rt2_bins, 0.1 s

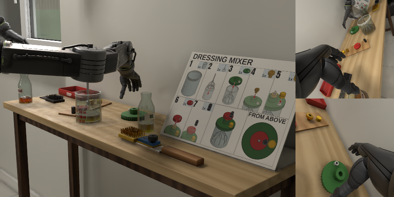R 673 -102 90, 0 1 -100, 83 56 1, 81, tips 13 -26 94, 18 104 94, 3 105 95, -10 106 92, -25 100 75. L 447 320 212, 6 -7 -100, -71 70 -9, 77, tips 13 5 104, 18 -84 106, 3 -84 105, -11 -84 102, -23 -81 89. Base. Camera -256 -1255 394, 65 73 -21, 74 -67 1

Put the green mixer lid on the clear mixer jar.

0 130 128 122 128 128 128 0 128 128 128 128 129 128 128 129 128 128 128 128 128 128 128 128 128 128 128 128 128 11 128 128 128 128 128 128 128 128 128 128 128 128 128 128 128 128 128 128
